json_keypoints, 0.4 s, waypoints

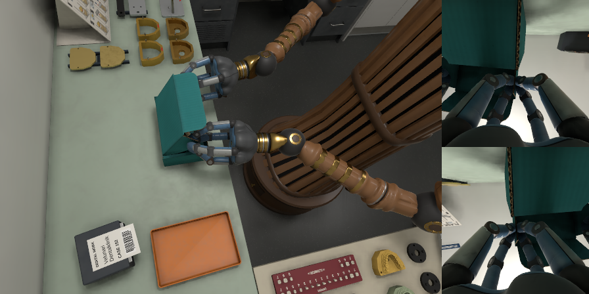R 683 -86 969, 99 16 -6, -6 68 73, 2, tips 0 -10 178, 12 1 178, 1 12 179, -10 0 178. L 682 113 969, 99 -16 -6, 7 68 -73, 2, tips 0 10 177, 12 0 177, 2 -11 178, -10 0 177. Base. Camera 744 397 1624, -19 -37 -91, -97 20 12
{"right": {"points": [565.2, -104.5, 976.6, 684.1, -93.1, 961.1, 682.8, -78.3, 976.9], "thumb": [0.0, -9.7, 178.0], "index": [11.6, 1.2, 178.1], "middle": [1.5, 11.6, 179.0], "ring": [-10.1, 0.1, 177.8]}, "left": {"points": [564.1, 132.1, 976.0, 683.2, 120.7, 961.3, 681.7, 105.8, 977.2], "thumb": [0.0, 10.5, 176.9], "index": [11.8, -0.4, 177.5], "middle": [1.6, -10.9, 178.1], "ring": [-10.4, 0.1, 177.2]}, "base": [0.0, 0.0, 0.000]}

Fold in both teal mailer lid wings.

{"right": {"points": [560.4, -103.7, 957.3, 679.8, -89.4, 951.9, 677.1, -75.7, 966.3], "thumb": [0.0, 15.7, 160.4], "index": [-24.4, -2.2, 149.1], "middle": [-2.5, -28.4, 147.0], "ring": [26.9, 0.2, 147.8]}, "left": {"points": [559.7, 131.7, 955.4, 679.2, 117.5, 951.1, 676.4, 103.8, 965.4], "thumb": [1.0, -12.4, 160.2], "index": [-23.7, 2.1, 149.0], "middle": [-2.9, 26.2, 148.6], "ring": [22.5, -4.8, 152.2]}}
